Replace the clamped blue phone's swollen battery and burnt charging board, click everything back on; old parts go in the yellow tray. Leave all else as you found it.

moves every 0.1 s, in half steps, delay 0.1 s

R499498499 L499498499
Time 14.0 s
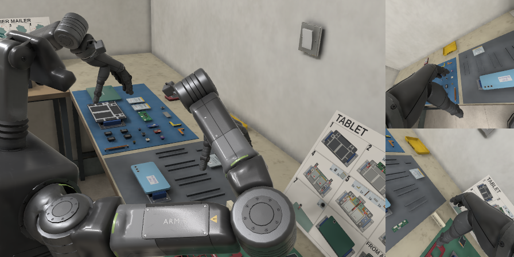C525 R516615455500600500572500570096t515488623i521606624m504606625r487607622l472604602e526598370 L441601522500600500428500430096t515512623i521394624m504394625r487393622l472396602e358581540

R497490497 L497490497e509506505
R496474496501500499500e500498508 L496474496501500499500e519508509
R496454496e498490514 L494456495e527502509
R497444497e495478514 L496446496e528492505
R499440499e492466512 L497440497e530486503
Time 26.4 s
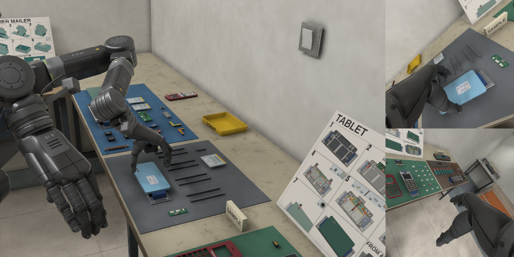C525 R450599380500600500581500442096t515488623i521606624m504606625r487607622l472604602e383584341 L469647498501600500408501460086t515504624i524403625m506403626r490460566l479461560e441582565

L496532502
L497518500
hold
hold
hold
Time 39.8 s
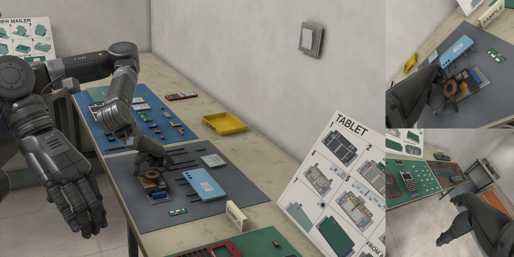C525 R450599380500600500581500442096t515488623i521606624m504606625r487607622l472604602e383584341 L471653496494600505408496460028t516482607i516423608m506455566r490458558l478460553e444585560

L530486556501502499500
L541494574503502500500
L550498585503502500500
L551502586501502499500
L547516579501502499500e466506551
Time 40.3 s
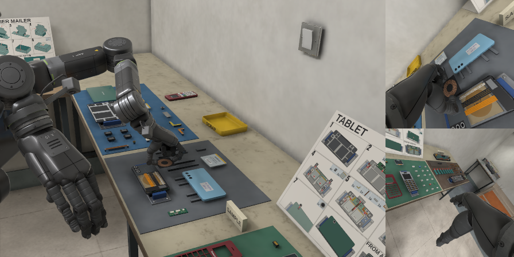C525 R450599380500600500581500442096t515488623i521606624m504606625r487607622l472604602e383584341 L480651511494600506408497462028t516482607i516423608m506455566r490458558l478460553e438584571

L541530571503502497500
L526540549
L512542525501502499500
L503530508
L500514503
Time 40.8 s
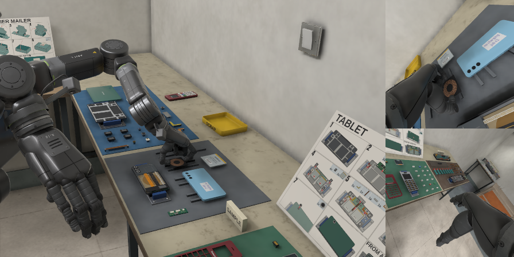C525 R451599380500600500581500442096t515488623i521606624m504606625r487607622l472604602e383584341 L488660524495600508407498463028t516482607i516423608m506455566r490458558l478460553e433588579

hold
L497500500
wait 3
Lt500497499i501504499r500500501
Lt500499500i500501500m500501503r500500502l501500502
Lt499502501i499499501m500501507r500503504l501501505
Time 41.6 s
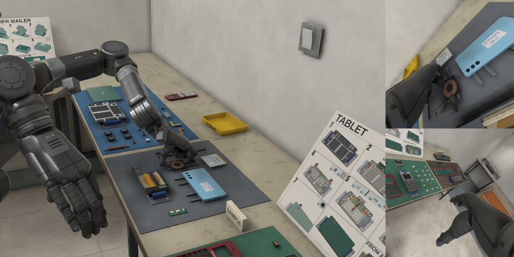C525 R451599380500600500581500442096t515488623i521606624m504606625r487607622l472604602e383584341 L488661524495600508407498463028t516482607i516423608m506455566r490458559l478460553e433589579

Lt499503501i499498501m500501508r500501506
Lt499504501i499497501m500500505l500501504
Lt500503501i500498501r500499503
Lt500501500
L497500500r500500501
hold
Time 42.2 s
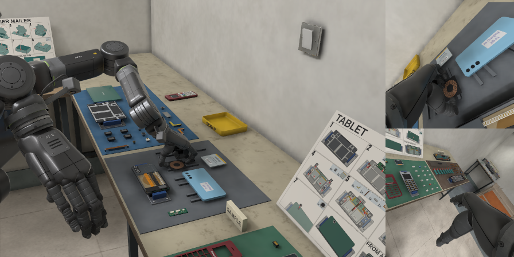C525 R451599380500600500581500442096t515488623i521606624m504606625r487607622l472604602e383584341 L488661524495600508407498463033t516486608i516420609m506457574r490460565l479461559e433589579

hold
L499496501
L499492501
L499486501
L497484500
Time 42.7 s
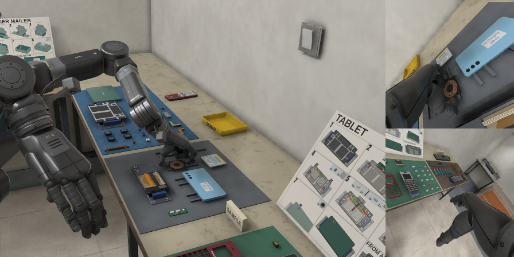C525 R451599380500600500581500442096t515488623i521606624m504606625r487607622l472604602e383584341 L488661524495600508407498463032t515486608i516420609m506457574r490460566l479461559e433589579

L499486501
hold
hold
hold
L494480497499512501500t500497498i500503498
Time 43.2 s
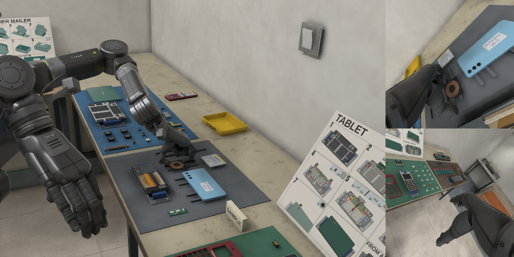C525 R451599380500600500581500442096t515488623i521606624m504606625r487607622l472604602e383584341 L488659524495600508407498463032t515486608i516420609m506457574r490460566l479461559e433588580

L487464493496528502500t500498500i500502500
L473458488493550502500t501494499i501506499m500500498r500500498l500499499e459480541
L458468480492566503500t501498500i500499500m499500500r500500501l500500501
L450480475492576503500t500495499i500503499m500500499r500500499l501500500
R499498501 L445488471490580505500t500500499i500500499m500500501r500500501l501500501
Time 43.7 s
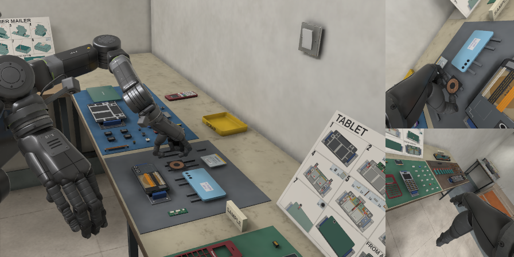C525 R450598380500600500581500442096t515488623i521606624m504606625r487607622l472604602e383584341 L482652521496600505400496499026t516481607i516424608m506457574r490460566l478461559e426585587

L444494469489580503500
L444498469489580503500t500502500
L444500469490580505500e468504525
L444498469490580505500e481500512
L445498471490576505500
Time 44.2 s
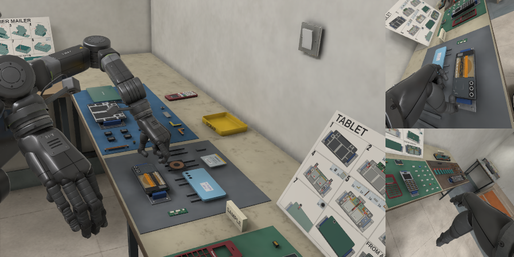C525 R450599380500600500581500442096t515488623i521606624m504606625r487607622l472604602e383584341 L469651513494600501423495563026t516482606i516425607m506457574r490460566l479461560e415588595

L449500472490572505500
L458510477493554504500
L474512484496534502500
L486510492497516500500
hold
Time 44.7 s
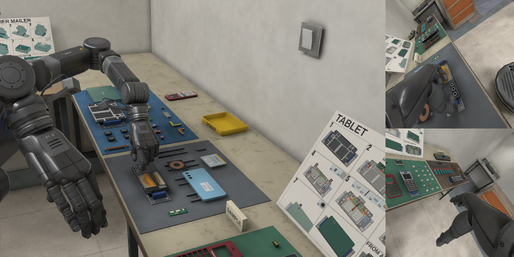C525 R450599380500600500581500442096t515488623i521606624m504606625r487607622l472604602e383583341 L459653507492600498459498591026t516482607i516425607m506457574r490460566l479461560e415589596

hold
hold
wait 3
L499510501
L499518501500502500500
L499520501
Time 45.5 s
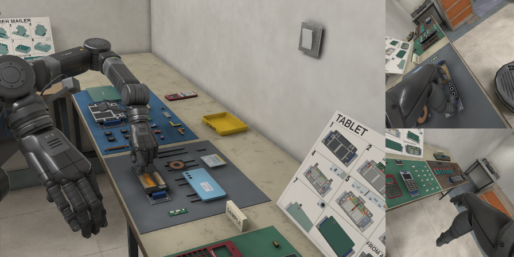C525 R450598380500600500581500442096t515488623i521606624m504606625r487607622l472604602e383583341 L458655507491600498460499592026t516482607i516425607m506457574r490460566l479461560e415590596

L499514501
L499508501
hold
Li500500501
L499506501501500501500
hold
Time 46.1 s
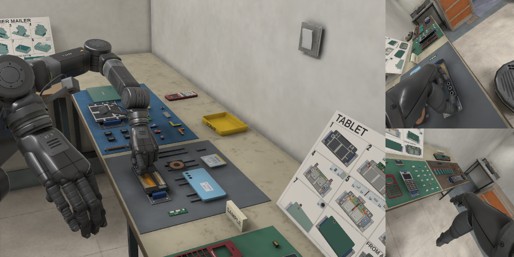C525 R450598380500600500581500442096t515488623i521606624m504606625r487607622l472604602e383583341 L459656507492600498461499592026t516482606i516425607m506457574r490460566l479461560e415591596

hold
Lt501497500i500502501
Lt500495500i500504501
hold
Lt499500500i500505501
Lt499500500i500500501
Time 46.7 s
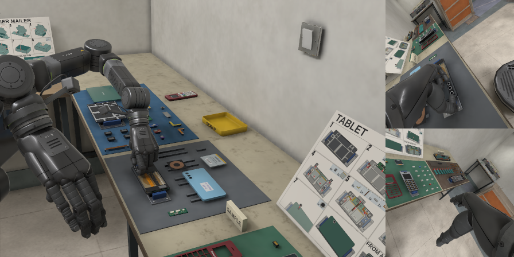C525 R450598380500600500581500442096t515488623i521606624m504606625r487607622l472604602e383583341 L459656507491600498461499592024t516481606i517428607m506457574r490460566l479461560e415591596

Lt500496499i500503499m500500499r500500499l500500499
Lt501491498i501507497m500500497r500500497l500500497
Lt501488497i502510496
Lm500500497r500500497l501500497
Lt501488498i502511497m500500497r500500497l501499498
Lm500500497l501499498
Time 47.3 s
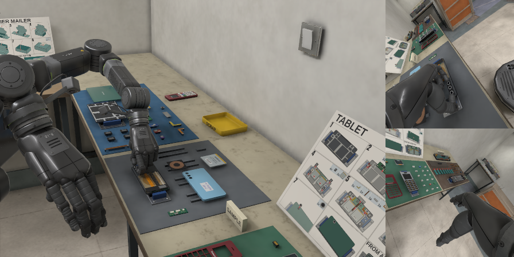C525 R450598380500600500581500442096t515488623i521606624m504606625r487607622l472604602e383583341 L459657508491600498461498592022t517480606i517429607m506456571r490460563l479461557e415591596

Lt500488497m500500497r500500497l500500498
hold
Lm500500497r500499497l500500498
hold
Lm500500497r500499498l500499498
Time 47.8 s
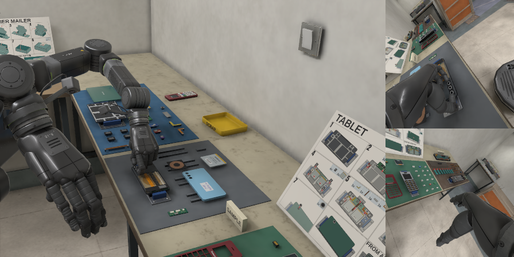C525 R450598380500600500581500442096t515488623i521606624m504606625r487607622l472604602e383583341 L459656508491600498461498592022t517480606i517429607m506456566r490459559l479460553e415591596

L497502500
L497494500m500499498r499499498
L499486499
L499480499r500499499l500499499
L497482500
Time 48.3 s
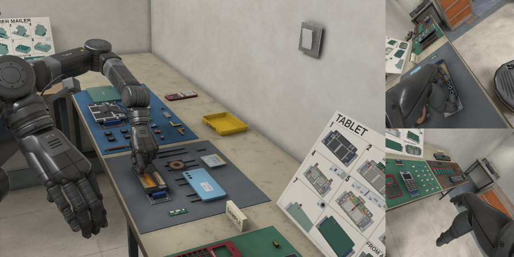C525 R451599380500600500581500442096t515488623i521606624m504606625r487607622l472604602e383583340 L459655507491600498461498592022t516479607i517428608m506455563r490458556l478459552e415591596

hold
hold
L500498500
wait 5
L499500499
hold
hold
